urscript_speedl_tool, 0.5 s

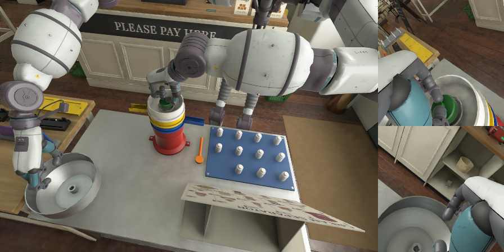R -421 564 262, 1 100 0, 0 0 -100, 23, tips 24 28 133, 25 89 135, 8 54 93. L -75 459 499, -1 100 0, 89 1 -46, 1, tips 24 -42 133, 27 -70 136, 9 -56 78. Camera 712, 2 77 64, 100 -3 0

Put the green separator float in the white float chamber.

speedl(in_tool([0.000, 0.000, 0.000, 0.00, 0.00, 0.00]), a=5) # right
rq_move(205) # right
set_thumb([0.000, 0.000, 0.000]) # right
set_index([0.000, 0.000, 0.000]) # right
set_middle([0.000, 0.000, 0.000]) # right
speedl(in_tool([0.001, 0.000, 0.018, 0.02, -0.05, 0.00]), a=5) # left
rq_move(255) # left
set_thumb([0.000, 0.000, 0.000]) # left
set_index([0.000, 0.000, 0.000]) # left
set_middle([0.000, 0.000, 0.000]) # left
